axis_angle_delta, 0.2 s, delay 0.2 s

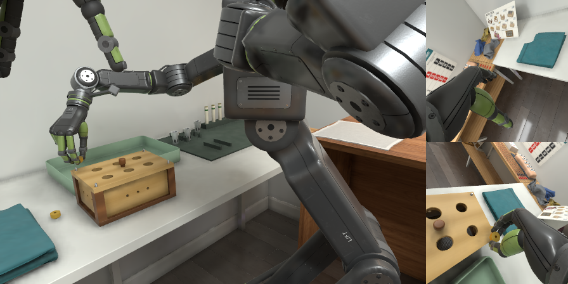R 518 78 899, -1 0 -100, 1 100 0, 17, tips 15 31 124, 23 62 125, 6 62 125, -10 42 56, -22 42 51. L 204 482 1174, -1 0 -100, -94 -34 1, 96, tips 15 12 123, 21 -106 124, 4 -106 125, -13 -107 122, -28 -104 102. Base. Camera -26 768 1192, 22 -92 -31, -97 -22 -3

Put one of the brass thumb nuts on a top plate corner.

right position: 0.5 1.3 -0.4; rotation: 0.18 -0.33 0.93 1.6; gripper: 0.2; thumb: 0.2 1.9 -0.6; index: -0.1 -0.8 -0.3; middle: 0.0 -0.8 -0.3; ring: 0.0 -0.1 0.1; little: 0.0 0.0 0.0
left position: 0.0 -0.1 0.0
base: 0.0 0.0 0.0
